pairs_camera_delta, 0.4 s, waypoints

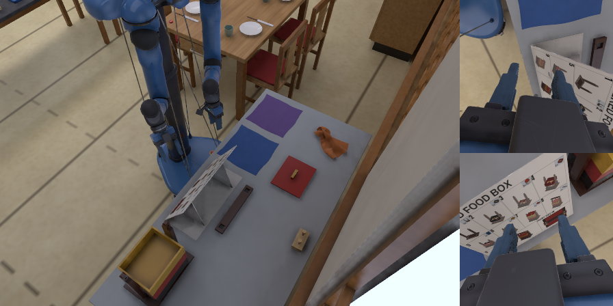R -244 12 1413, 34 86 39, -82 47 -33, 61. L -70 -145 1656, 8 69 72, 58 56 -60, 50. Base. Camera 1531, 0 -58 -82

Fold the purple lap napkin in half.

R: position x=-1 y=+0 z=+0 rotation rx=+0.0 ry=+0.0 rz=+0.0 | L: position x=-1 y=+0 z=+0 rotation rx=+0.0 ry=+0.1 rz=+0.0 | base forward=-5 left=+77 turn_left=+0.9
